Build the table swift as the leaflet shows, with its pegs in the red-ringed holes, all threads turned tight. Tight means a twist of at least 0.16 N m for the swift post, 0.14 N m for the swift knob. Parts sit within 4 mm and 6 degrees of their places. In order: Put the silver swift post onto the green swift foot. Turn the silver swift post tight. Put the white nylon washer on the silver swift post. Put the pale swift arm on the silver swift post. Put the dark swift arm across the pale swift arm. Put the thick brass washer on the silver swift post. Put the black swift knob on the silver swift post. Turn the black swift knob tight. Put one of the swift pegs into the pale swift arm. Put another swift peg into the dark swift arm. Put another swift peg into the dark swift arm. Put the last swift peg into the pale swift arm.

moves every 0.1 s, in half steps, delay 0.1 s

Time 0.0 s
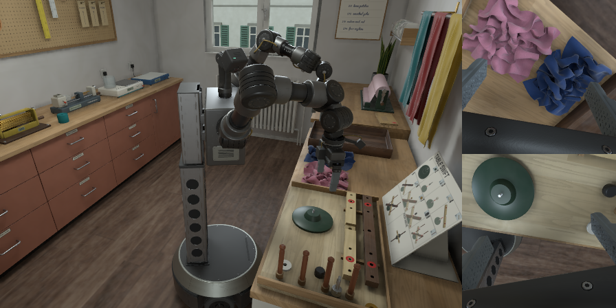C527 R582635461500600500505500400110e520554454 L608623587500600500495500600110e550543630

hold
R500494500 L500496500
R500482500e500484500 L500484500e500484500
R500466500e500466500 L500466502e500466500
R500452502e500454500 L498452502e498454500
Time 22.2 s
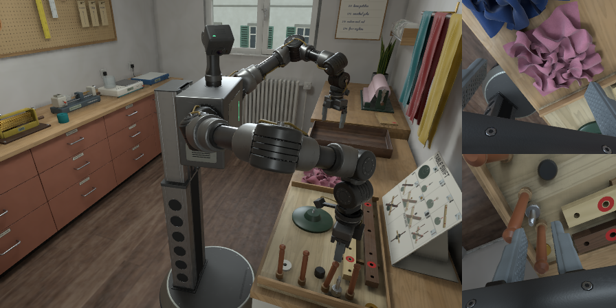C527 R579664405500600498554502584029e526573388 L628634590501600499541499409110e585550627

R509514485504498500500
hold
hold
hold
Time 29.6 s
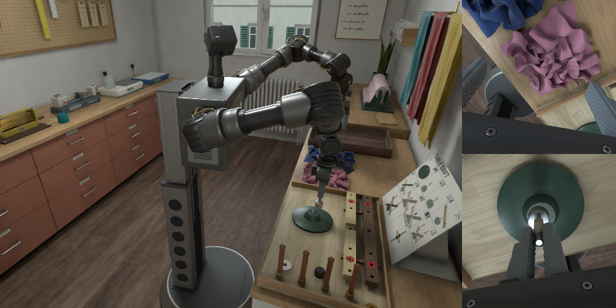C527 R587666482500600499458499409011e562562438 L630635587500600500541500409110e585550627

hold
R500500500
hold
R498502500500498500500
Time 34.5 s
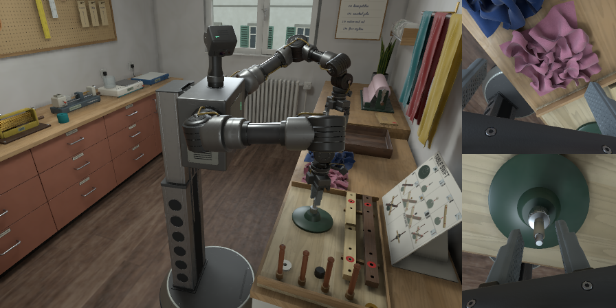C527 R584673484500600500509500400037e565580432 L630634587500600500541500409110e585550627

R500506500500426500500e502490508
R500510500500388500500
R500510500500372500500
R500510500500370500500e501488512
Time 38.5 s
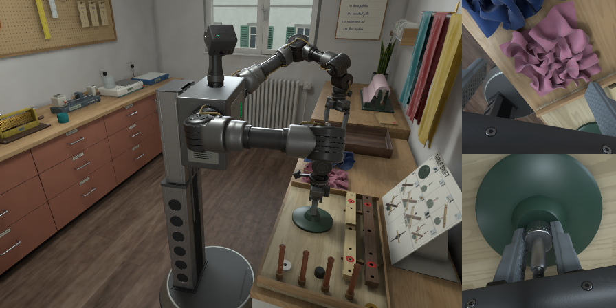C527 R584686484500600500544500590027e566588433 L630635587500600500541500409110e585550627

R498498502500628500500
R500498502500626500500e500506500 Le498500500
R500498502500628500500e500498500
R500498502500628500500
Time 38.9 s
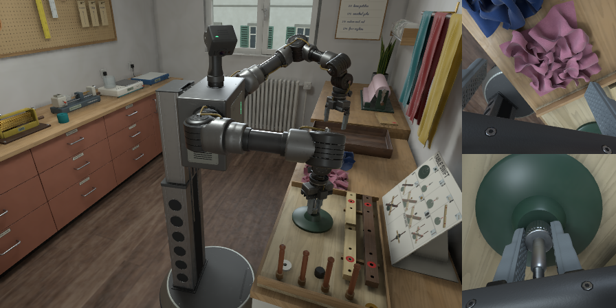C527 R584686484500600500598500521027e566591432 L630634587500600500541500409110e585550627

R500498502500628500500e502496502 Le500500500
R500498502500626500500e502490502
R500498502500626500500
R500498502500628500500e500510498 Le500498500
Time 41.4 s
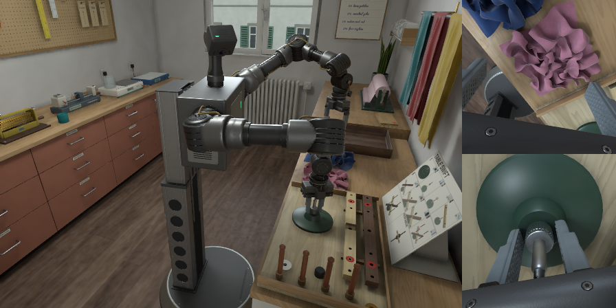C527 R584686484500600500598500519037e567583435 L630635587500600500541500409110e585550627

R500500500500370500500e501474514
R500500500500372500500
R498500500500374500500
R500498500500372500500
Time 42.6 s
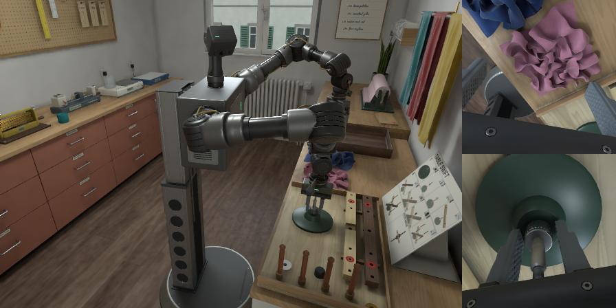C527 R584685484500600500403500526037e567576440 L630634587500600500541500409110e584550627

R500500500500422500500
R500500500500468500500
R500500500
hold
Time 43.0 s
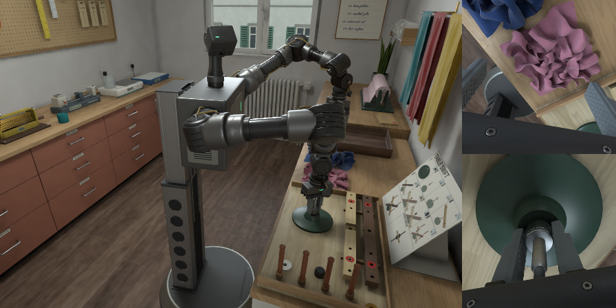C527 R584686484500600500405500469027e567576440 L630634587500600500541500409110e584550627

hold
R500500500500508500500
R500500500500550500500
R500500500500596500500
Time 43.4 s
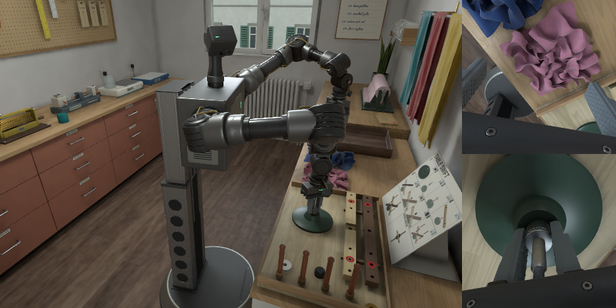C527 R584686484500600500404500474026e567577440 L630634587500600500541500409110e584550627

R500500500500622500500
R500500500500628500500
R500500500500628500500
R500500500500628500500e499520488
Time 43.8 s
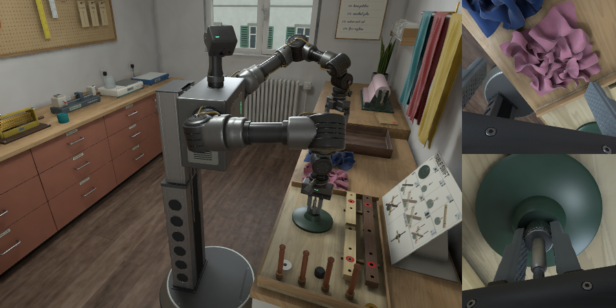C527 R584686484500600500416500554026e567581437 L630634587500600500541500409110e584550627

R500500500500628500500
R500500500500628500500
R500500500500626500500
R500498500500628500500e498518494
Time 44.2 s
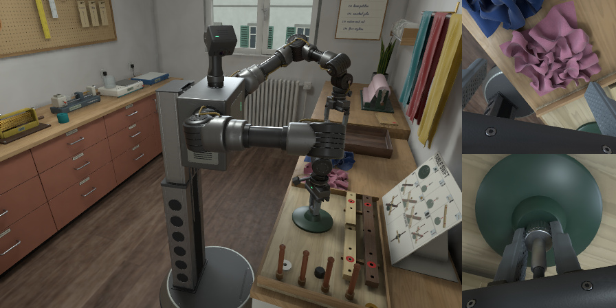C527 R584686484500600500490500599026e566586434 L630634587500600500541500409110e584550627

R498498500500628500500
R498498502500628500500
R500498502500628500500
R500498502500628500500e500500502 Le498500500
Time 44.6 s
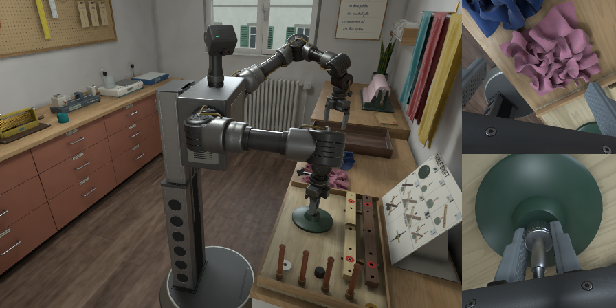C527 R584686484500600500572500570026e566591432 L630635587500600500541500409110e585549627

R500498502500628500500e502490502
R500498502500626500500 Le502506502
R500498502500628500500e500498500
R500498502500628500500e500498504
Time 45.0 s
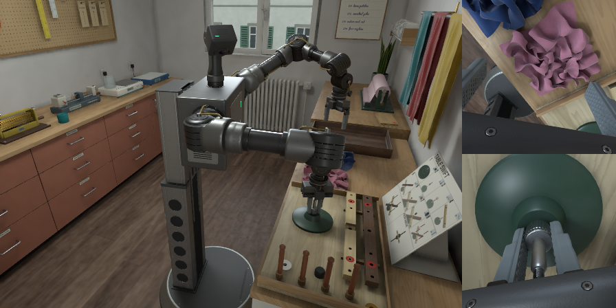C527 R584686484500600500599500488026e566592431 L630634587500600500541500409110e585549627

R500498502500628500500e500502502
R500498502500628500500e502492502
R500498502500626500500
R500498502500620500500e500506498
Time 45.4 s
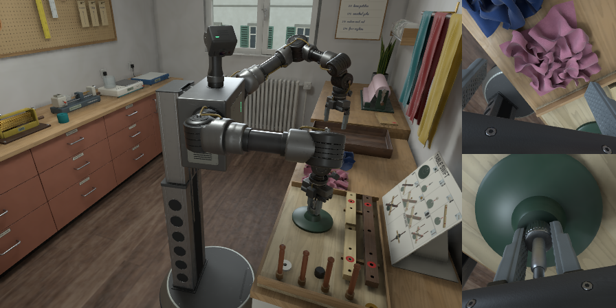C527 R584686484500600500552500415026e566591432 L630634587500600500541500409110e585550627

R500498502500578500500
R500498500500532500500
hold
R500498500500500500500
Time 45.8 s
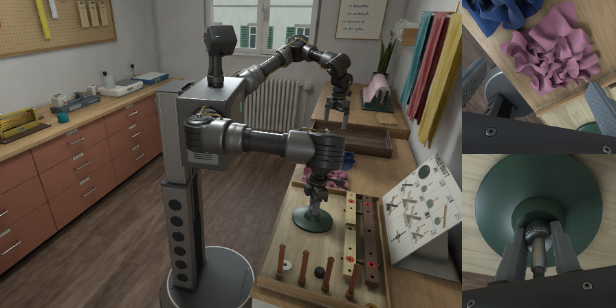C527 R584686484500600500509500400026e566593431 L630634587500600500541500409110e585550627

hold
R500498500500500500511
hold
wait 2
R500500500500474500500
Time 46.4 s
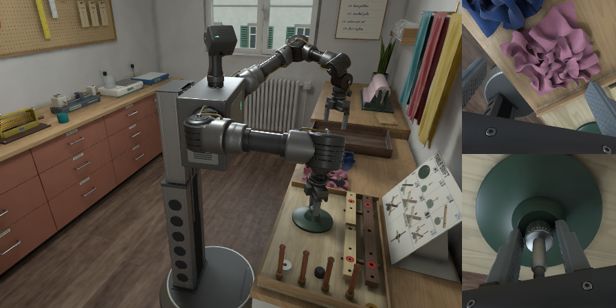C527 R584686484500600500509500400037e566592431 L630634587500600500541500409110e585550627

R500500500500426500500
R500500500500388500500e502478506
R500500500500374500500
R500498500500370500500
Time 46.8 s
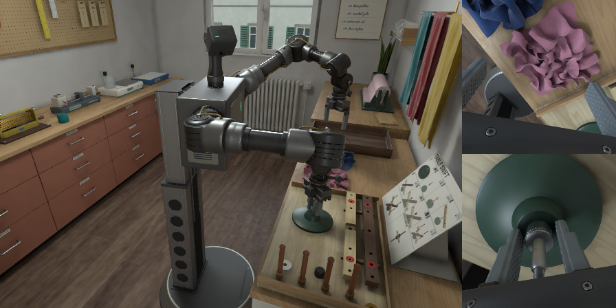C527 R584686484500600500560500420037e566589432 L630635587500600500541500409110e585551627

R500498500500372500500e502474508
R498500500500374500500
R500500500500372500500
R500500500500374500500e503478516
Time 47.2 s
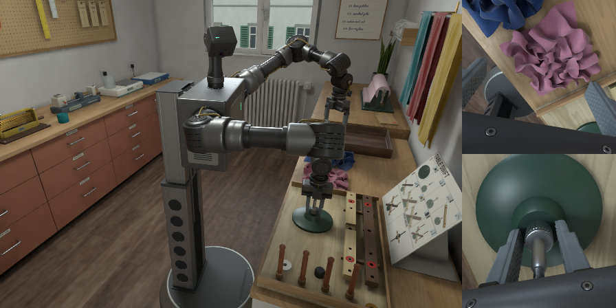C527 R584686484500600500599500486037e566586434 L630634587500600500541500409110e585550627

R500500500500372500500
R500498500500372500500
R498500500500372500500e501476514
R500498500500370498500
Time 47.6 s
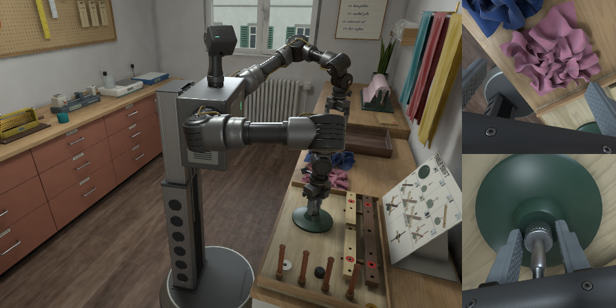C527 R584686484500600500573500568037e567581436 L630634587500600500541500409110e585550627

R500500500500374500500
R500500500500372500500e501476516
R500500500500372500500e500490504
R500498500500372500500
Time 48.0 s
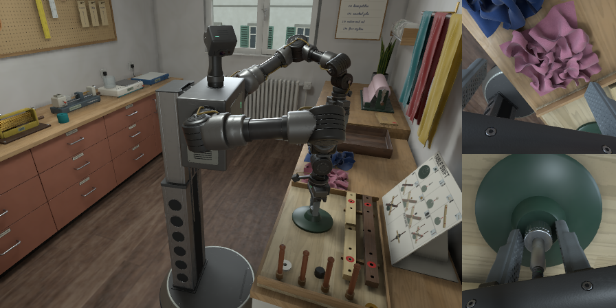C527 R584686484500600500492500600037e567577440 L630634587500600500541500409110e585550627

R500500500500374500500e498500494
R500498500500372500500
R498500498500372500500e500504498
R500498500500372500500e500506496
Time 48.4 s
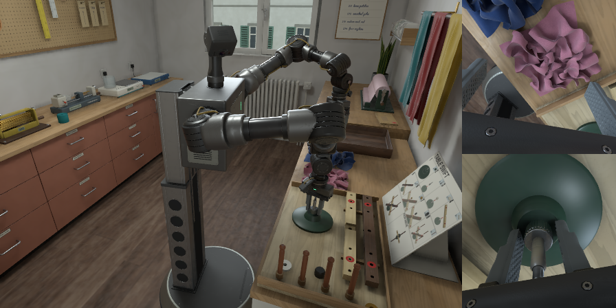C527 R584686484500600500417500556037e567576440 L630635587500600500541500409110e585550627

R500500500500372500500
R500500500500400500463
R500500500500448500500
hold
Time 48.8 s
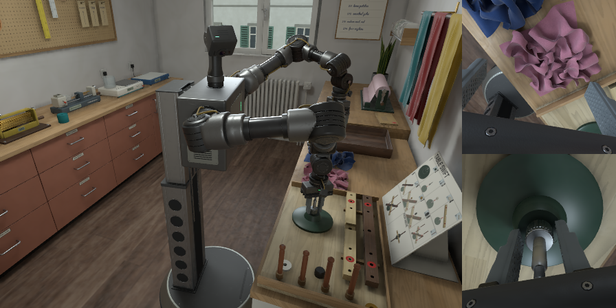C527 R584686484500600500403500475035e567575441 L630634587500600500541500409110e585550627

R500500500
R500500500500528500500
R500500500500576500500
R500500500500612500500
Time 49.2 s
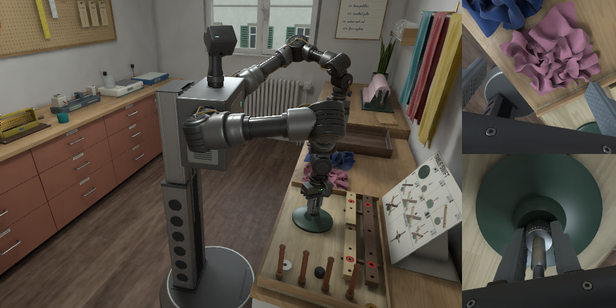C527 R584686484500600500403500474026e567575440 L630634587500600500541500409110e585550627

R500500500500626500500e499520484
R500500500500628500500
R500500500500628500500
R500500500500628500500
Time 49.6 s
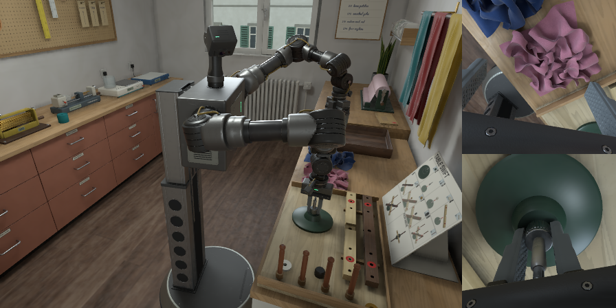C527 R584686484500600500416500554026e567580438 L630634587500600500541500409110e585550627

R500500500500628500500e499520488
R500500500500630500500
R500500500500630500500
R500500500500628500500
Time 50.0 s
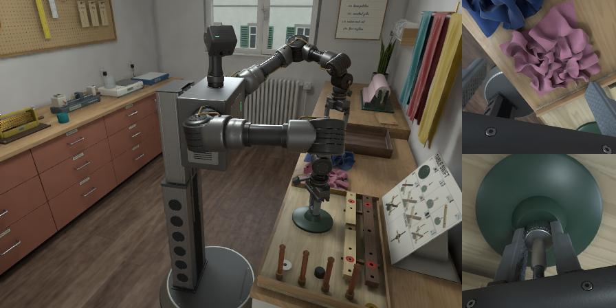C527 R584686484500600500490500599026e567585435 L630634587500600500541500409110e585550627

R500500502500628500500e499516490
R500500502500628500500
R500500502500628500500
R500498502500628500500
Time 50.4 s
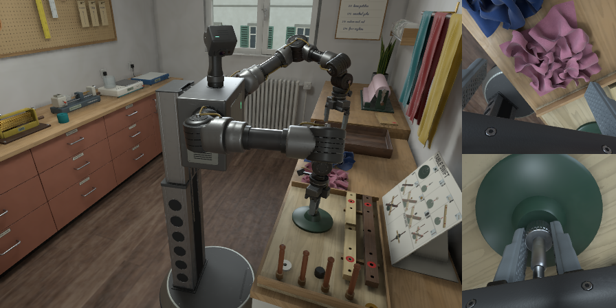C527 R584686484500600500572500570026e566589433 L630634587500600500541500409110e585550627

R500498502500628500500e500500500 Le500500500
R500498502500626500500
R500498502500628500500e500502500 Le500500500
R500498502500628500500e502496502 Le500500498
